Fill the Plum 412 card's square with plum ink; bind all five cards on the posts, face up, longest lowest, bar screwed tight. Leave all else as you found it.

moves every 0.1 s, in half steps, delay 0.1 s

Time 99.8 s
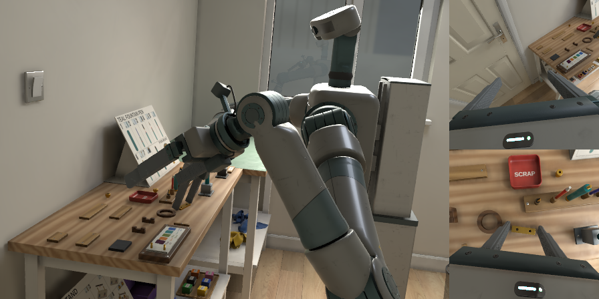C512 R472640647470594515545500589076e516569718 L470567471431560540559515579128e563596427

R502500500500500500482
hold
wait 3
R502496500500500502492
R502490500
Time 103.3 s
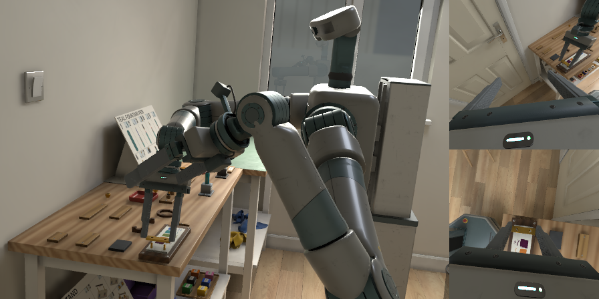C512 R464629544494594467402500519065e482560651 L470567471431560540559515579128e563595427

hold
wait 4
R502502502
R502508502
R502512502
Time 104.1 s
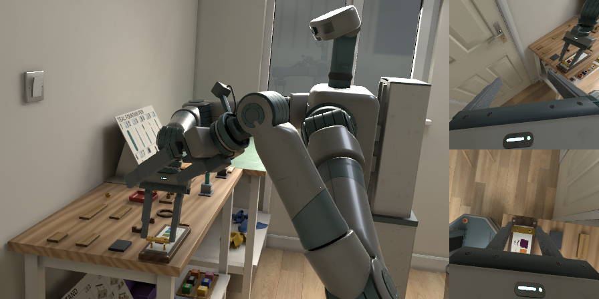C512 R464630544494594467402500519065e482561651 L470567471431560540559515579128e563595427

R502514502
R502512500
R502512500
R502506502
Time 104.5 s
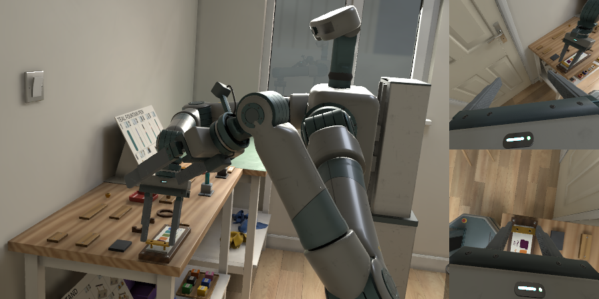C512 R464632544494594467402500519065e482562651 L470567471431560540559515579128e563595427

hold
hold
R500498500
hold
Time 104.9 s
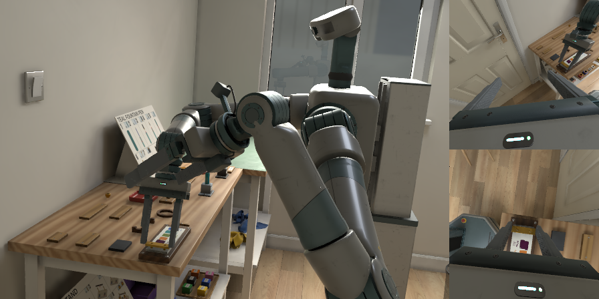C512 R464633544494594467402500519065e482563651 L470567471431560540559515579128e563595427

R502500498
R504500500
R506500501
R506500503
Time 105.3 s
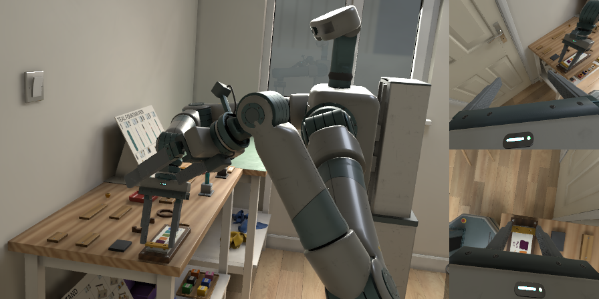C512 R464634544494594467402500519065e482563650 L470567471431560540559515579128e563595427

R502498504
R500498504
R500500502
R500504500
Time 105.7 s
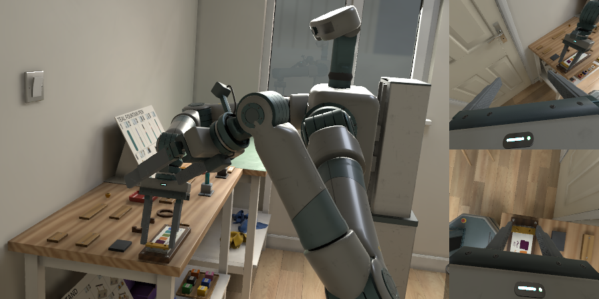C512 R464634544494594467402500519065e482563651 L470567471431560540559515579128e563595427

R502508500
hold
hold
hold
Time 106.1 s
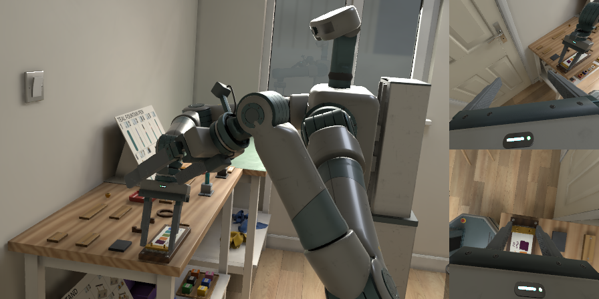C512 R464635544494594467402500519065e482564650 L470567471431560540559515579128e563595427

R504498502500500500510
hold
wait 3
R502494500
R502486502
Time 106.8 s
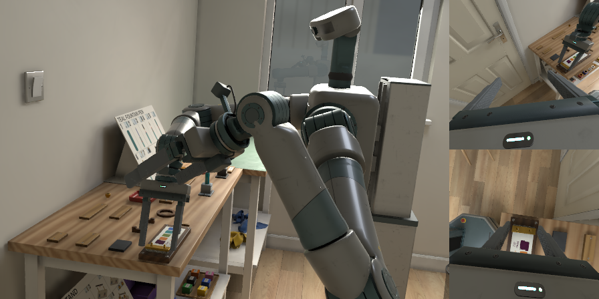C512 R464635544494594467402500519075e482564650 L470567471431560540559515579128e563595427

R500476504500498500500
R499468510500496500500
R493468532502488500500
R485470557504480500500
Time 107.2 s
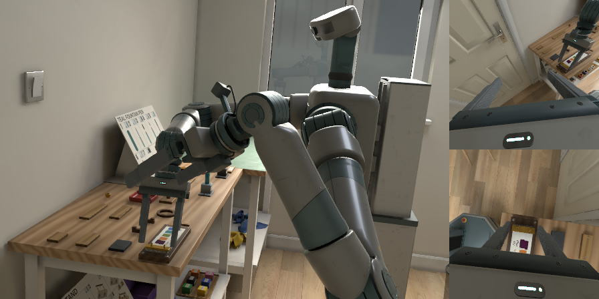C512 R464633544494594467402500518075e482562651 L470567471431560540559515579128e563595427

R473478586506468499500
R463482607508460499500
R456486621510456499500
R451490624510456501500
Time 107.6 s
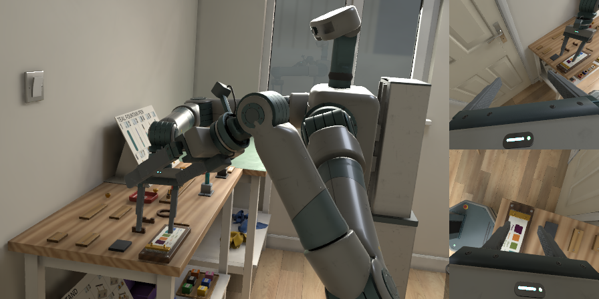C512 R460628555499595469400500505075e483559660 L470567471431560540559515579128e563595427

R449492624510454501500
R447492624510454503500
R443492624510454503500
R441494623510454505500
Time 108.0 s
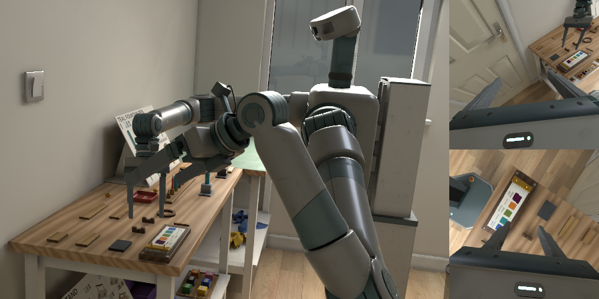C512 R450627579507597476403500474075e485557671 L470567471431560540559515579128e563596427

R439494623512454505500
R439494621511454507500
R437494621509454507500
R438496619509454507500
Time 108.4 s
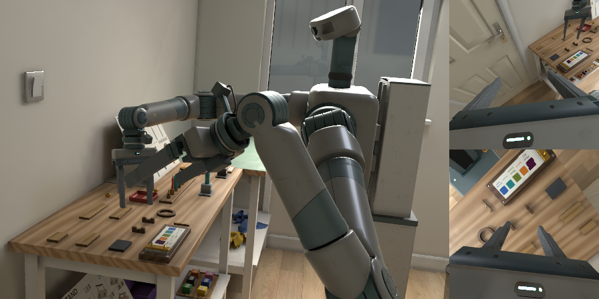C512 R439626600510598484414500449075e487554677 L470567471431560540559515579128e563596427

R435498621509454507500
R433498621509454507500
R431500621507454509500
R432500619507452511500
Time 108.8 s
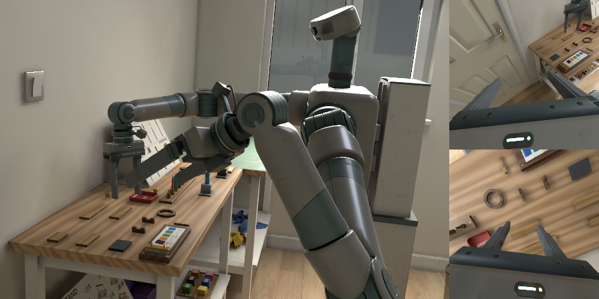C512 R429626618510599490429500429075e488553679 L470567471431560540559515579128e563596427

R432502617507452511500
R432506617507454511500
R434512613505456510500
R439520605505458510500
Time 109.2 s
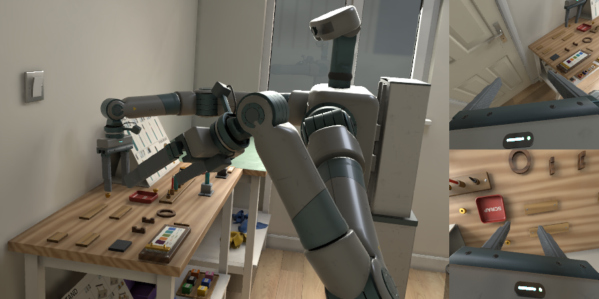C512 R415626641506600497455500411075e488552680 L470567471431560540559515579128e563596427

R451528584503464508500
R465534561503472508500
R481532535501482506500
R490524517502490504500
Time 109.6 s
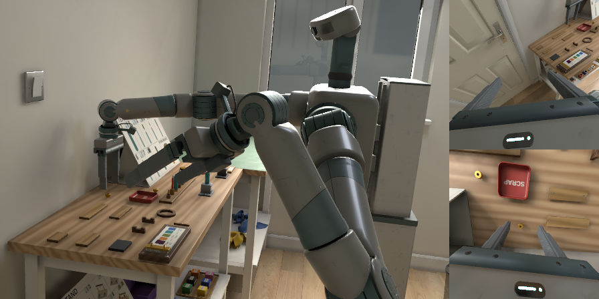C512 R405631657502600499476500403075e487555676 L470567471431560540559515579128e563596427

R497512506
hold
hold
hold
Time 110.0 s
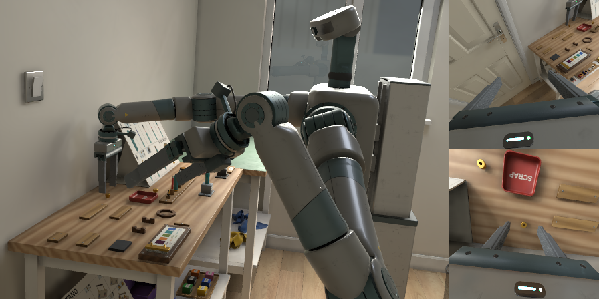C512 R404634659501600500480500402075e487557676 L470567471431560540559515579128e563596427

hold
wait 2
R504508502500500500460
R504516502500500502460
R504528502500500502476
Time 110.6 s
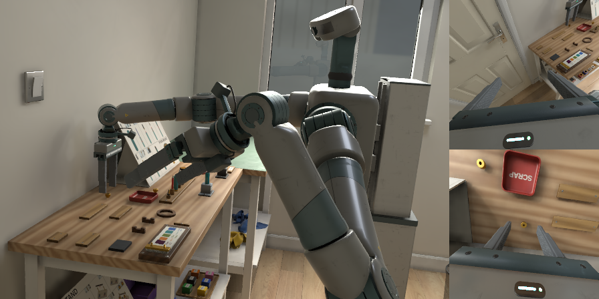C512 R404635659500600500480500402056e487557676 L470567471431560540559515579128e563596427

R504530502
R506526503
R504514500
hold
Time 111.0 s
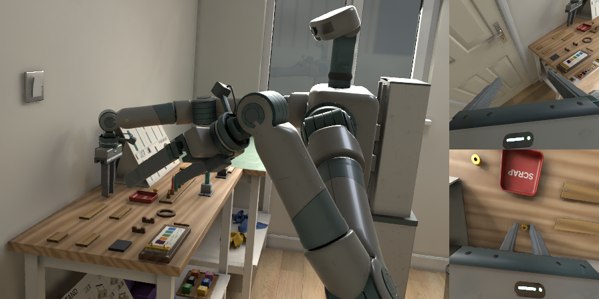C512 R404640659500600500480500402032e487560676 L470567471431560540559515579128e563596427

R502500500
hold
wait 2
R504498502500500500468
hold
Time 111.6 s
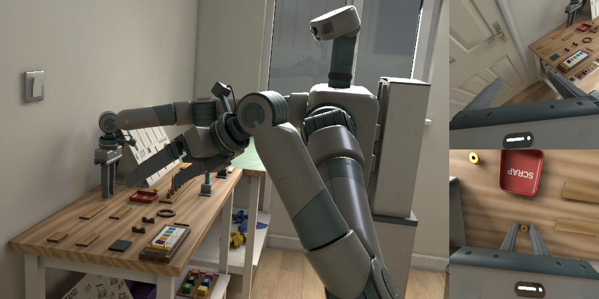C512 R404641659500600500480500402032e487560676 L470567471431560540559515579128e563596427

hold
hold
hold
R502494500
R504488500
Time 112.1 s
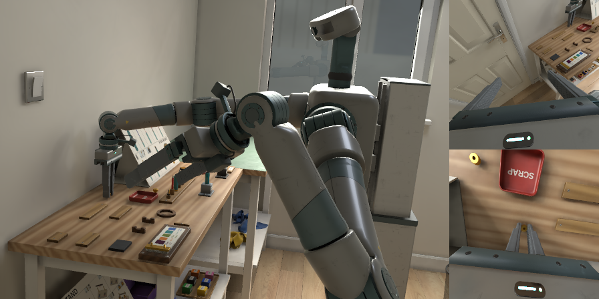C512 R404641659500600500480500402017e487560676 L470567471431560540559515579128e563596427

R504476498
R506464497
R515450485
R527442470500498500500
